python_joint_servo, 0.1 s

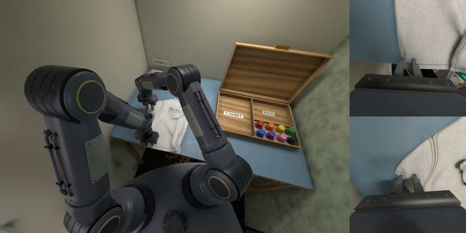R joints -22 69 -5 63 -17 56 61, 578 6 15, 1 0 -100, -50 -86 -1, 26. L joints -42 48 -17 122 -12 22 11, 337 45 14, 0 0 -100, -50 -87 0, 19. Torso joints 465. Base. Head -15 57. Camera 40 -18 706, 52 -14 -84, -26 -97 0
right.servo_j([-0.392, 1.205, -0.085, 1.100, -0.300, 0.973, 1.068])
right.gripper.move(0.026)
left.servo_j([-0.730, 0.835, -0.302, 2.122, -0.218, 0.388, 0.190])
left.gripper.move(0.019)
torso.move(0.465)
base.move(0.000, 0.000, 0.000)
head.move(-0.261, 0.995)

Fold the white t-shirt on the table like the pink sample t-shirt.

right.servo_j([-0.387, 1.207, -0.087, 1.103, -0.300, 0.980, 1.064])
right.gripper.move(0.018)
left.servo_j([-0.735, 0.843, -0.300, 2.123, -0.215, 0.382, 0.196])
left.gripper.move(0.013)
head.move(-0.259, 0.995)
